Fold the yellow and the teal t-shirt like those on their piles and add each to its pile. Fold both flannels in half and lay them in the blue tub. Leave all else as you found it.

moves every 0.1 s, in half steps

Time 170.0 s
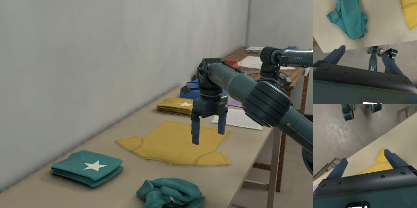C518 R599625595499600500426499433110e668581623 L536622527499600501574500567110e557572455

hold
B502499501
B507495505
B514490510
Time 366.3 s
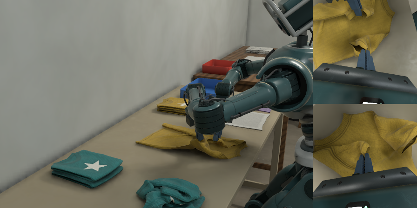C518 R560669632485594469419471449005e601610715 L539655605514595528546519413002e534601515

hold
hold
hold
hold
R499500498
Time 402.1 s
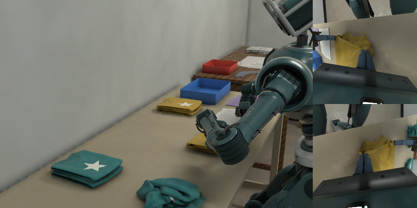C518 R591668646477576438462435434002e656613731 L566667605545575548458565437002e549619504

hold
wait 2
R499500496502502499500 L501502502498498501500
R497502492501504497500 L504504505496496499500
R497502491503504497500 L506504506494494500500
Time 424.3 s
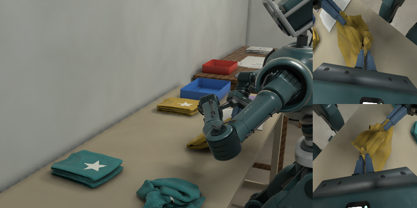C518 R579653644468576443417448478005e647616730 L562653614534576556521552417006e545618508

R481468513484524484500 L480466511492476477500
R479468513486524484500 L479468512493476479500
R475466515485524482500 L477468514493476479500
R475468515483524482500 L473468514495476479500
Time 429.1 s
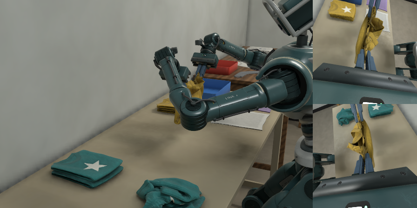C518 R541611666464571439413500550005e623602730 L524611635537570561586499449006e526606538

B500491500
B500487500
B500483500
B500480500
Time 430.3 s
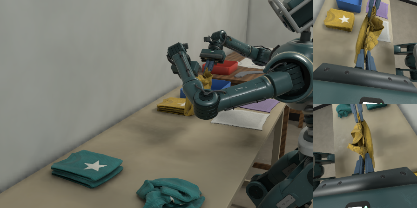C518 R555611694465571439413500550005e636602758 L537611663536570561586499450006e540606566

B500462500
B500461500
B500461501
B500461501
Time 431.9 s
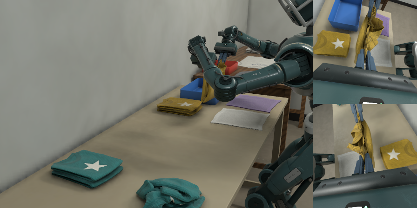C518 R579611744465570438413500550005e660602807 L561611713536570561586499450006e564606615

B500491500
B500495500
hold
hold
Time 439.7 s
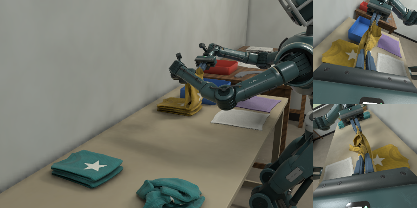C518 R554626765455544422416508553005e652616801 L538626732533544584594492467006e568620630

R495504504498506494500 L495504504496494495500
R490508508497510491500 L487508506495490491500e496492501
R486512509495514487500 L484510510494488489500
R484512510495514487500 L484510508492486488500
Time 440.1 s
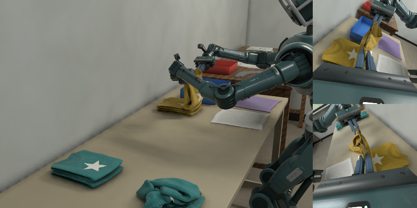C518 R552628766453545424420514558005e652615801 L536628733530545584595487473006e567619631

R484512510495514487500 L484510510491486486500
R484512510495516485500 L484512508492486488500
R482514510495518485500 L482514508490484489500
R482512508497516484500 L482514508489482487500
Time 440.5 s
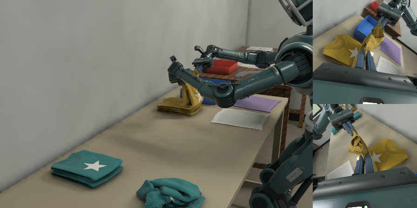C518 R549630768449547428429524566005e651615801 L533630735525548584596476485006e567618632

R480512509496518482500 L480512511489482487500
R480512511496518482500 L480512509489482487500
R480514511496518482500 L480512509489482487500
R480514509496520482500 L480514509488482485500
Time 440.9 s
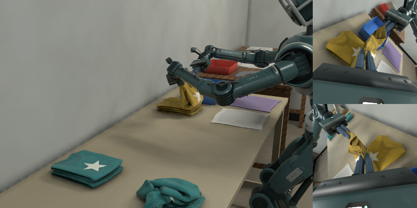C518 R545633770447552433441534573005e648613800 L529633737519552583594466499006e566617635

R478514510496520482500 L480514509488480485500
R478514510496520482500 L480514509487480486500
R480514511495520480500 L480516511487480486490
R482516510495520480500 L480516511488480485500
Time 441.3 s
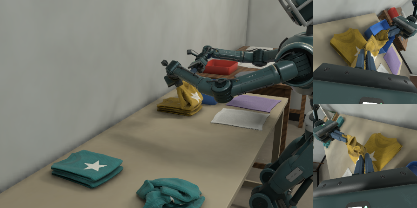C518 R540636772445557439458544579005e645611798 L524636739513558581589457516006e565615638

R480516509496522482500 L480518509489478487500
R480518509499522484500 L480516509489478487500
R480518511497524484500 L480518511489478487500
R480520511496524482500 L480520509489476487500
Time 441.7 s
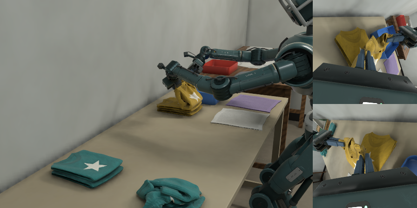C518 R536640774443563447477550583005e642610797 L520640741507563578580450533005e565613642

R480520509496524482500 L482520508489476487500
R482520508497522484500 L482520508489476487500
R482520508497522484500 L482520508487476487500
R484520508497522484500 L484520508489478487500
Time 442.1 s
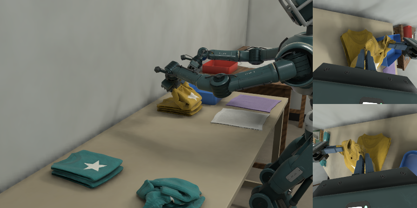C518 R532644776443568454497554584005e638608794 L516644743500569573567446551005e565612646

R484520508497524484500 L484522508490478489500
R486522507497524484500 L486522507490478489500
R486520509499522484500 L486522507490478489500
R486520507499522485500 L486522507490478489500e502486525
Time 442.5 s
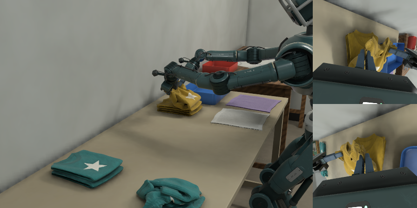C518 R529649778444574462517555582005e634607791 L513649744495574567553445564005e566610652

R486522507498524488500 L486520507490476491500
R487522506499524490500 L487518506491476492500
R488520508501522489500 L489520506492478494500
R489520506501520489500 L489520506492478494500
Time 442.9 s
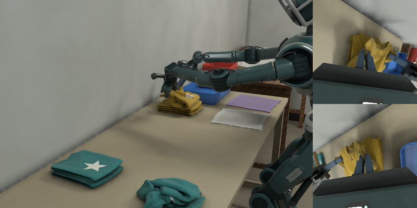C518 R526653779445578471535554577005e631606788 L510653746489578561538447575005e566608656

R489520504501522491500 L489520506494478494500
R491520503499522492500 L491520503494480494500
R491518505499520492500 L492520503492482496500
R491518505499518492500 L493518504492482496500
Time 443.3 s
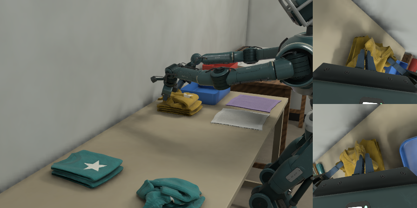C518 R524658780446581479550551570005e628606785 L508657747483582555524449583005e568608661

R492516503499516492500 L493518504494482496500
R495514504500516494500 L492516503494484496500
R497510503501510496500
L500502500
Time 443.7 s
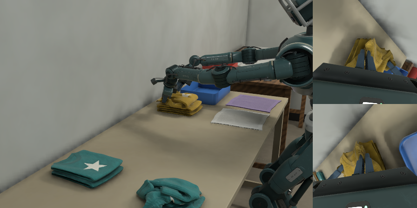C518 R523660781448584484559549564005e625605781 L507660748480584550514452586005e570607666

L499502498500498500500
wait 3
R500500500
hold
hold
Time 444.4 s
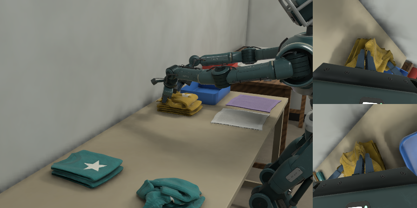C518 R523660781448584484559549564005e625605781 L507660747480584550514451586005e570607666

hold
hold
R497502503502498499500 L496504501498502501500
R495504504504496501500 L494506502497504503500
R492506503507496502500 L493506504498504505500
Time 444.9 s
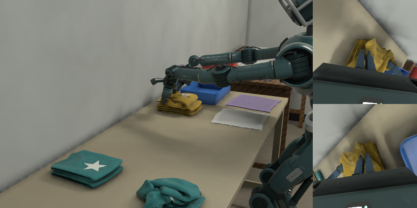C518 R522661781448584485557548567005e624605780 L506661748480584550516453586005e570607667

R493506504507498502500 L492506503498502505500
hold
R499502503
L498502501
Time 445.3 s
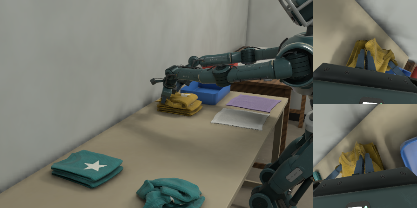C518 R522661782447584486556547568005e624605779 L505661748479584550518453587005e571606669

hold
hold
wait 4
R498502501500500500515 L498502501500500500515
hold
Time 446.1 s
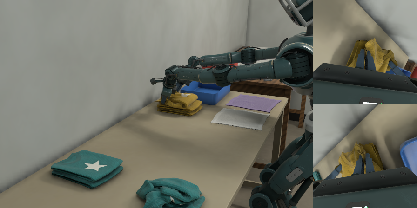C518 R522661782447584486556547568012e624605779 L505661748479584550518453587007e571606670

hold
L501500502
hold
L500500500
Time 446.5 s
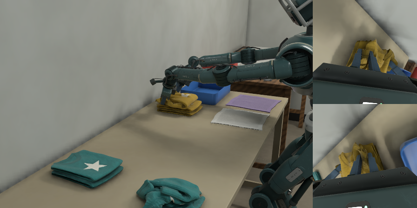C518 R521662782447584486556547568020e624606779 L505662748479584550518453587020e571606670

hold
hold
hold
R504500505502498499500 L498500494500502500500
R506500513502496499503 L494500487499504503500
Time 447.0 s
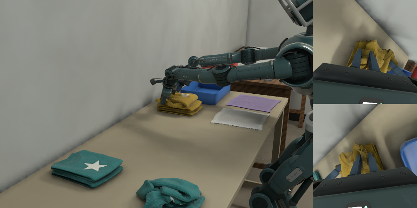C518 R522662782448584486556546569020e624605779 L505662748479584550518453587020e571606669

R509498520504496499503 L489500480497506503500
R512498523503494497500 L490500476497506503500
R515498525503494497497 L488496472497506503500
R515494526504494499500 L488496470497506503500
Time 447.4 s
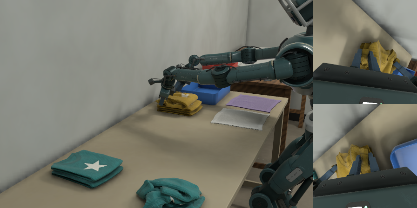C518 R524661787450585486554544572023e625605781 L503661743479585549523456587020e569607665

R517490526504492501496 L490490472496508501500
R516488522502492499500 L495488474498508501500
R517484518501492497503 L499482477498508501500
R517480511501492497500 L501482478497508499500
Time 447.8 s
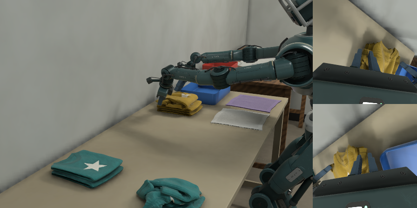C518 R528659791451586485550542576019e628604785 L501659737481586548529458586020e567607660

R518478509501492497500 L504478482497508499500
R517478507499492498500 L505476484497506499500
R518476502499494498500 L507474485497506499500
R517474500499494498500 L508474487499506498500e490484478
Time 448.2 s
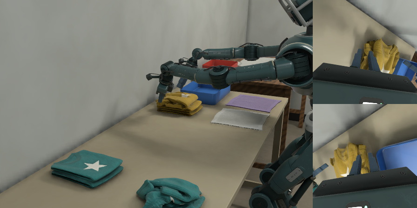C518 R531654793453587482546541578022e631602789 L502654733484587547533459585020e565605655

R515474499501494496500 L511474490499506498500
R514474497 L511474490497506499500
R509482497499496498500 L508482493
hold
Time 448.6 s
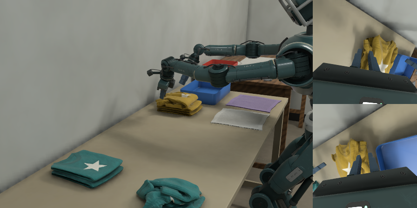C518 R534648792455587481544540580022e633599792 L505649731487587547535460584020e564602651

hold
hold
hold
hold
R494504500509498501497 L493506498501506502500
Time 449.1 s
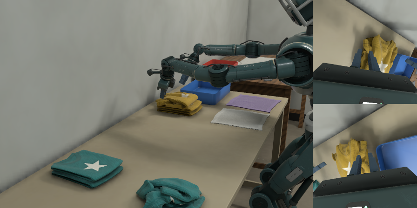C518 R534648792456587480544540580022e632599792 L505649731487587547535460584020e564602651

R488508502515496501493 L486514496499510504494
R484512503520494502500 L482518498500512506500
R484514503522494501495 L482518498500512506496
R484516503524494502500 L483520500499512509500
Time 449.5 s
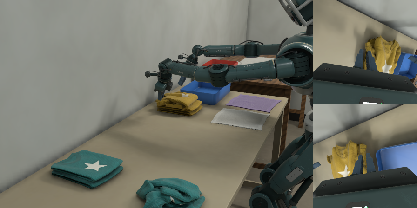C518 R531651793455589490540530587009e630599789 L501652730488587548544461581010e565603654

R484518503526494502500 L485522501499514509500
R484522503523496500500 L488524502501512508500
R486524503517498500497 L491524503501506508496
R486528503513502502500 L493528504502502506500
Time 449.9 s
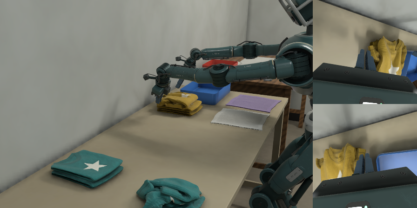C518 R528655794455589504537515592002e627599785 L499657731486586549552465577002e566604659

R486530503511504502495 L496530508502502506495
R487530500511504502500 L497526510502500506500
R490526495509502501500 L500522513502500506500
R493522492 L505514520
